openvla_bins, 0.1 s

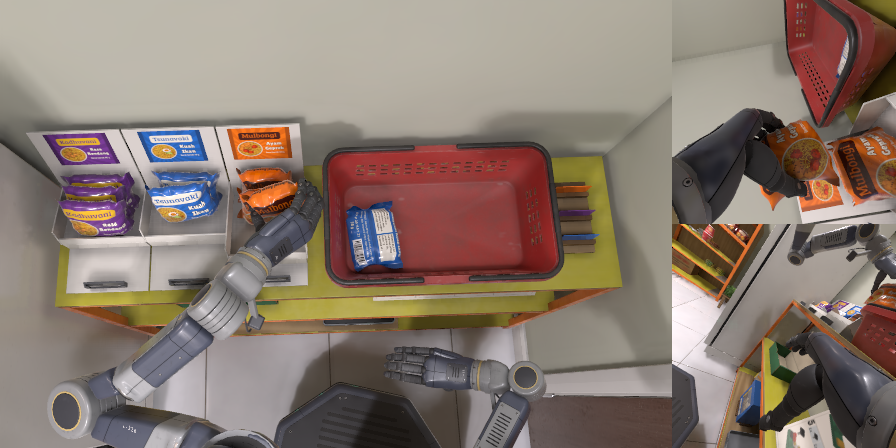R 163 318 1297, -49 15 86, -86 -25 -45, 96, tips 16 -18 120, 21 111 121, 4 112 123, -12 112 119, -28 110 98. L -85 -38 1048, -13 -71 69, -97 24 6, 82, tips 17 8 124, 22 -90 125, 4 -87 125, -13 -84 121, -28 -86 109. Base. Camera 2061, 0 -26 -96

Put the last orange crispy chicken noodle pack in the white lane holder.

128 128 128 128 128 128 255 128 128 128 128 128 128 128 128 128 128 128 128 128 128 128 121 130 131 134 123 140 177 128 128 128 128 128 128 128 128 128 128 128 128 128 128 128 128 128 128
